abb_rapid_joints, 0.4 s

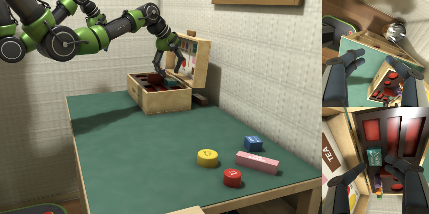R joints -21 28 80 -15 -64 -153, 683 -5 132, 10 8 -99, -99 4 -10, 41, tips 0 -30 145, 12 29 146, -12 29 146. L joints 8 -2 133 -6 -91 -173, 458 282 192, 0 -1 -100, 96 29 0, 45, tips 0 32 145, 12 -31 146, -12 -31 146. Torso joints 634. Base. Camera 263 -1071 397, 32 88 -34, 94 -34 0
T_ROB_R: MoveAbsJ [-21.4,27.6,79.9,-14.6,-63.5,-153.4], vmax, fine, tool0;
T_ROB_R: g_MoveTo 41.2;
T_ROB_R: Set_thumb [0.0,-29.6,144.9];
T_ROB_R: Set_index [11.5,28.8,146.4];
T_ROB_R: Set_middle [-11.5,28.6,146.5];
T_ROB_L: MoveAbsJ [7.6,-1.7,132.8,-5.8,-91.1,-172.7], vmax, fine, tool0;
T_ROB_L: g_MoveTo 45.3;
T_ROB_L: Set_thumb [0.0,31.9,145.2];
T_ROB_L: Set_index [11.5,-30.5,146.5];
T_ROB_L: Set_middle [-11.5,-30.5,146.4];
Set_torso [633.8];
Set_base [0.0,0.0,0.0];

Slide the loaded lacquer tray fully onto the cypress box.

T_ROB_R: MoveAbsJ [-22.0,27.6,81.7,-16.1,-65.8,-151.8], vmax, fine, tool0;
T_ROB_R: g_MoveTo 41.4;
T_ROB_R: Set_thumb [0.0,-29.7,144.9];
T_ROB_R: Set_index [11.5,29.1,146.4];
T_ROB_R: Set_middle [-11.5,28.7,146.4];
T_ROB_L: Set_thumb [0.0,32.0,145.2];
T_ROB_L: Set_index [11.5,-30.6,146.4];
T_ROB_L: Set_middle [-11.5,-30.6,146.3];
